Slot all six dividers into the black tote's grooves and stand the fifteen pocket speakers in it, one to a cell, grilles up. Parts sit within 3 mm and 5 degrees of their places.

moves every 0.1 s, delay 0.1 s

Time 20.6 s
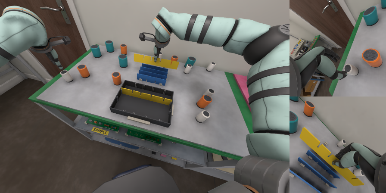C553 R519578367497599490524511597000t513536604i517545605m507546605e580527309 L405579346500600500572500431042t512488604i518433605m504433605e394551261 E483538

R488499450490500502500
R487499450490500502500
R488499450491500502500
R488499450491500502500
R488500450490500502500
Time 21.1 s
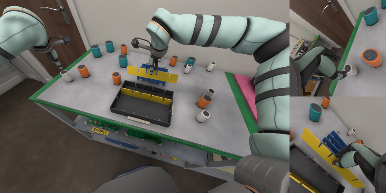C553 R513578340493596474523527594000t513536604i518545605m501545605e583524307 L405579346500600500572500431042t512488604i518433605m504433605e394551261 E483538

R487499451490500503500
R487499451490500503500
R488501452491500502500
R491508463493500501500
R495514476495500501500
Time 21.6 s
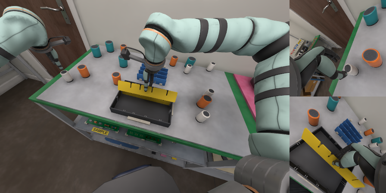C553 R506578313489590458521543588000t513536604i518545605m501545605e581524307 L405579346500600500572500431042t512488604i518433605m504433605e394551261 E483538

R498510488
Rt503530483m504489494
R500499498499500500500
hold
Rm497490495
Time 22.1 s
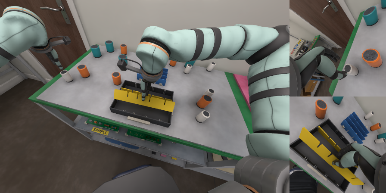C553 R505582307489588454521547586000t513536604i518545605m507546605e580526309 L405579346500600500572500431042t512488604i518433605m504433605e394551261 E483538

hold
hold
Rm499488494
hold
hold
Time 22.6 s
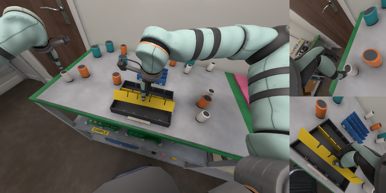C553 R505582307489588454521547585000t512536604i518545605m504546605e580526309 L405579346500600500572500431042t512488604i518433605m504433605e394551261 E483538

R501503504499502500500
R503507509497504500500
R503508510
R503508510499502500500
R503507508
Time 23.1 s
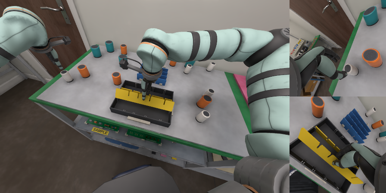C553 R505585310487587452524550583000t512536604i518545605m503546605e580528309 L405579346500600500572500431042t512488604i518433605m504433605e394551261 E483538

R503505506502500500500
R501502500509500499500
R499499493515500497500
R498497490518500495500
R498498491518500495500
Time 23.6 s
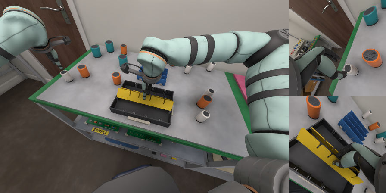C553 R506588312489593465526536590000t512536604i518545605m503546606e577526309 L405579346500600500572500431042t512488604i518433605m504433605e394551261 E483538

R498499495511500497500
Rt505530483m501487493
hold
hold
R500500496507500498500
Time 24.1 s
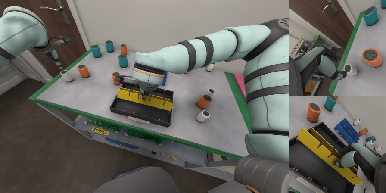C553 R506588311493597478527523593000t512536604i518545605m502546605e574524310 L405579346500600500572500431042t512488604i518433605m504433605e394551261 E483538

R499502492515500496500
R498505491517500496500
R499509493515500496500
R500512496508500498500
R500512498
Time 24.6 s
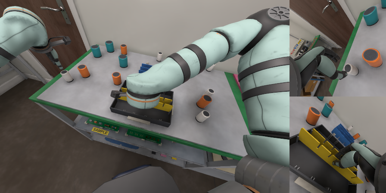C552 R505590309498600501528499596000t512536604i518545605m502546605e564521310 L405579346500600500572500431042t512488604i518433605m504433605e394551261 E483538

R501510499498500500500
R501507499t504523489i498485493m502490495
R501503499499500501500t501508497i499495498m501496498
Rt500499500i500501500m500501500
Rt500499500i500501500
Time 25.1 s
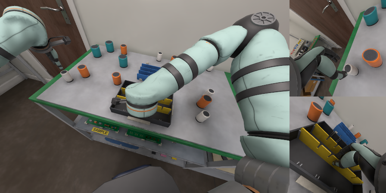C552 R505595309498600501528499596000t512535605i518545605m503546605e562523311 L405579346500600500572500431042t512488604i518433605m504433605e394551261 E483538

Rt500499500i500502500m499502500
Rt500499500i500502500m499503500
Rt500494500i500506500m500506500
Rt501491499i500508500m501506500
Rt501493500i500506501
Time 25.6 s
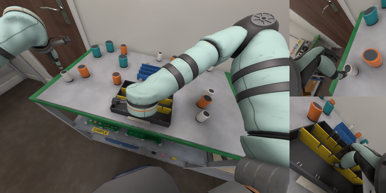C553 R505595308498600501528500596005t512532605i518549605m501550606e563524311 L405579346500600500572500431042t512488604i518433605m504433605e394551261 E483538

Ri500502501
Rm501500500
hold
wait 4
R501497499
R501488499
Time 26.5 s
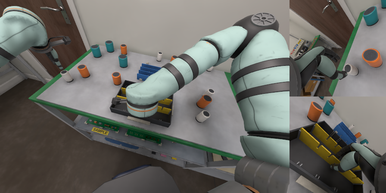C553 R505595308498600501528500596016t513525605i518554606m503554605e563524311 L405579346500600500572500431042t512488604i518433605m504433605e394551261 E483538

R501479501
R504477512
R507479526
R511487539500499499500e525503496
R513495547
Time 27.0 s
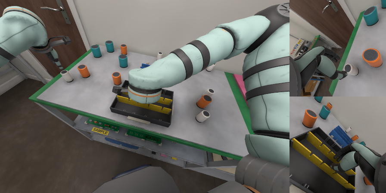C552 R507586315498600501528500596016t513525605i518554606m503554605e569519309 L405579346500600500572500431042t512488604i518433605m504433605e394551261 E483538

R513499550500499500500
R514499551
R514499550501499500500
R513498550
R514499551501499500500
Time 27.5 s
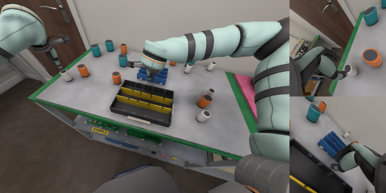C553 R513585341499600500526501597016t513525605i518554606m503554605e580522307 L405578346500600500572500431042t512488604i518433605m504433605e394550261 E483538

R514499551501498500500
R513499551
R512500549501499499500
R510505539
R507508527
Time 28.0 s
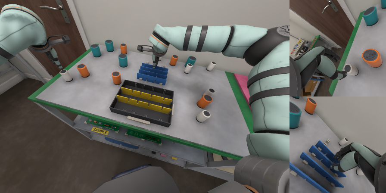C553 R520585369500600499524501597016t513525605i518554606m503554605e579528309 L405578346500600500572500431042t512488604i518433605m504433605e394550261 E483538

R504505514
hold
hold
R500499498
hold
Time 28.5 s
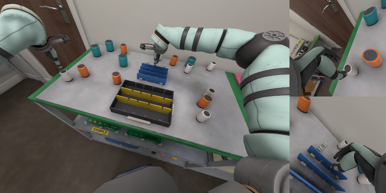C553 R522587377500600500523500597016t513525605i518554606m503554605e577530310 L405578346500600500572500431042t512488604i518433605m504433605e394550261 E483538

hold
hold
R500506498
R500514498
R500516499
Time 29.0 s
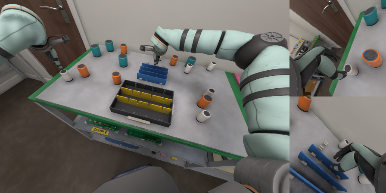C553 R522590377500600500523500597016t513525605i518554606m503554605e577531311 L405578346500600500572500431042t512488604i518433605m504433605e394550261 E483538

R500515498499500501500
R500508498
hold
hold
Rt500504500i500495500m500497500
Rt500506500i500493500m500494500
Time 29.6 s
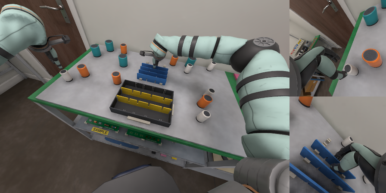C553 R522595377499600499523501597016t513525605i518553606m503554605e577534311 L405578346500600500572500431042t512488604i518433605m504433605e394550261 E483538

Rt500506500i499493500
Rt500506499i499492499m500494499
Rt500506500i500494499m500494500
Rt500505500m500495500
Rt500501499m500501500
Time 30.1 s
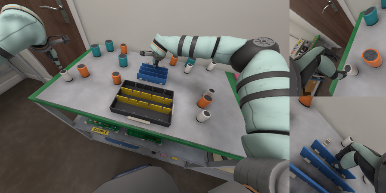C553 R522595377499600499523501597001t513532605i518545606m503546605e577534311 L405579346500600500572500431042t512488604i518433605m504433605e394550261 E483538

Rt501513494i499490496m500498497
Rt503524488i498483492m501493495
Rt504530483i497478488m501490494
R500497499t504528484m501491495
R500488499m500491496
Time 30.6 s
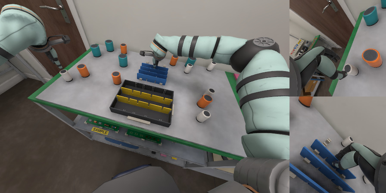C553 R522595377499600499524501597000t513534604i518544606m504545604e577534311 L405579346500600500572500431042t512488604i518433605m504433605e394550261 E483538

R500476498
R501464498
R500458497500501500500
R495467489499507502500
R490482481498514504500
